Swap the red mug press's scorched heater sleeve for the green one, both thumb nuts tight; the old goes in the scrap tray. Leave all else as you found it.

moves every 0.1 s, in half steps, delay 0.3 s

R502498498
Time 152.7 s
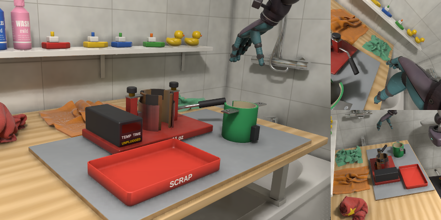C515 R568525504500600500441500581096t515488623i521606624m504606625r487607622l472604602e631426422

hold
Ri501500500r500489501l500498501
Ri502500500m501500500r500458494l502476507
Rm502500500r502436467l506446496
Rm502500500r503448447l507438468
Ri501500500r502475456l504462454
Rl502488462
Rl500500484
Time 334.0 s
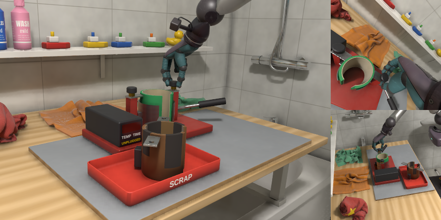C515 R509542484501600498440502580021t514528624i524565625m506564625r490542556l478542551e598441437

R500500498502636498500
R500500498502636498500
R500500498502634500500
R500500498502634500500
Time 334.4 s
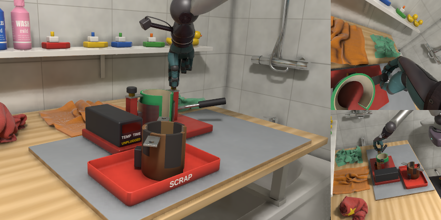C515 R509542484500600499520501598022t514527624i524564625m506563625r490543556l478542551e579449425

R500500498500622500500
R500500498500606498500t504514496i499494498m500494498
R500500498500572498500t502506499i500497499m500497499
R500500498500536500500t500499500i500501500m500500499
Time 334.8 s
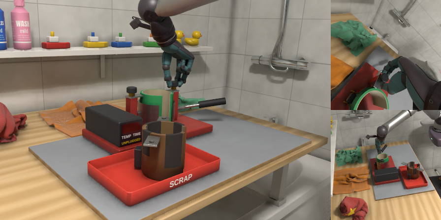C515 R509542484499600500576500565022t514527624i523564625m506563625r490543556l478542551e568462427

R502498498500492500500t501496500i500502500m500502500
R502498498500454500500t501495500i500504500m500504500
R502498498500418500500t501493500i500507500m500508500r500499502l500499503e537408463
R504498498500392500500t501497500m500508499r500498506
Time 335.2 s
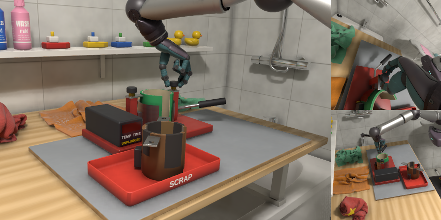C515 R509542484500600500595500531024t513526624i524565625m506565625r490543556l478542551e561478433

R504496498500376500500i500503500m500504500r500499505l501498506
R504496496500368500500l500499503
R504496496500366500500m500499500r500500502l500500503
R504498496500364500500r500500502l500500502
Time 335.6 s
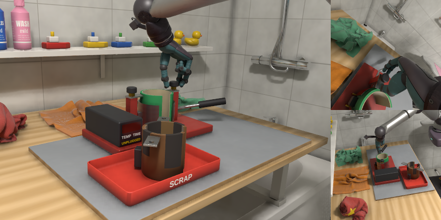C515 R509542484500600500565500576037t514521624i524572625m506574625r490541561l478541554e569461426

R504498496500364502500r500500502
R504498496500366502500r500500502
R504498498500370502500r500500502l501500501e592462566
R504498498500376502500
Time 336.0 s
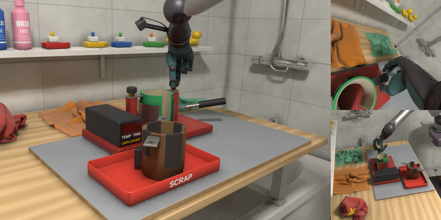C515 R509542484501600500503500600037t514521624i524572625m506573625r490541563l478540557e580449424

R502498500500382502500r500499501
R502496502500386502500r500499501l500499501
R500494504500386504500e616574677
R500490506498384504500
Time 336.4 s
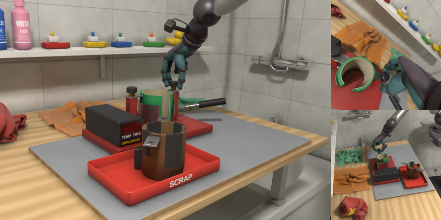C515 R509543483502600499435502576036t514521624i524572625m506573625r490541565l479540559e594441433

R502488508498382506500
R502486510498376506500
R504488508496372504500
R504492508496368502500
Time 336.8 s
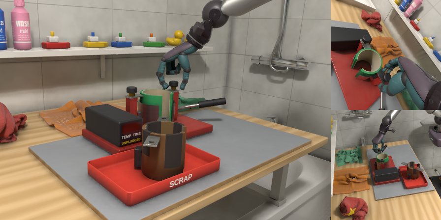C515 R509544483503600501402503521036t514521624i524572625m506573625r490540566l478539559e611450459

R504496506496366502500
R504498502496366502500
R504500500496366500500t501504500i500495500m500496500
R504502498496378498500m500491500
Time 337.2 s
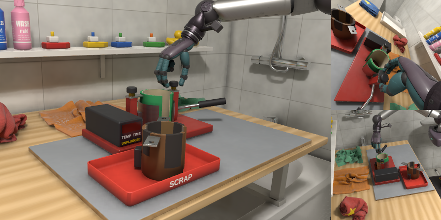C515 R509542484501600502413502450036t514521624i524572625m506573625r490540566l478539559e617475479

R504502498498398498500t500504500i500495500m500496500
R506500498498432498500t500503500i500495500m500496500
R506498498498468498500t500503500m500497500
R508498500498512498500t500503500i500501500e512506510
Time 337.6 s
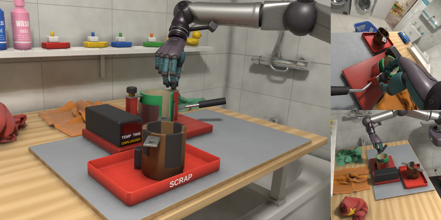C515 R508542484499600501469501405028t515524624i524568625m506567625r490540566l478539559e598490477

R506498500500550498500t500502500i499498500m501500500e565492540
R506498502500586500500t501509498i499495499m500498499r500500498l500500498
R506498500500612500500t502514496i499491498m500494497r500500497l501500497
R506498498500628502500t502515496i499491497m499492497
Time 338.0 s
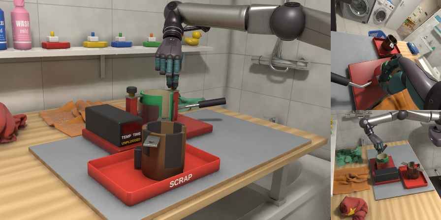C515 R509542484500600500479500402025t514526624i524567626m506565625r490540566l478539559e590494474

R506498498498634502500t502516496i499489497m500491497r500500497l501501497
R504498496498636502500t503515496r500500497
R504498496498636502500m500492497l501501498
R504500496498632502500t504516495r500500497l500500498
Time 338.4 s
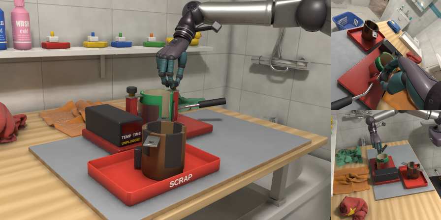C515 R509542484501600501424502435022t514528624i524565625m506564625r490540563l479539556e612483481

R504500496500628502500e467338375
R504500496500622502500r500501497l500500498
R504500496500616502500
R504500496500614504500t506516496r500501498l500501498
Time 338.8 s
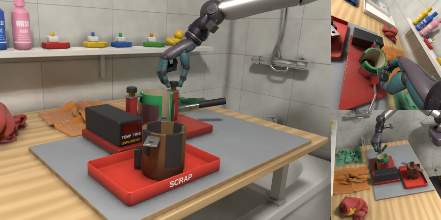C515 R509542484502600500400502505021t513528624i525564625m506564625r490540559l479540554e617459469

R504498498502614502500
R504496498502616502500e399476358
R502496498502622502500t507516496i498491497r499501499l500501499
R500498498502630502500
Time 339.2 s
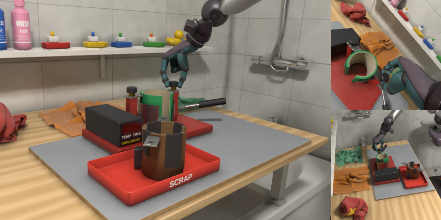C515 R509543484501600499418501558021t513528624i525564625m506564625r490541557l479540552e605444449

R500498498504634500500
R500498498504636500500i498490497r500502499
R500498498502636500500e406580486
R498498498502636500500
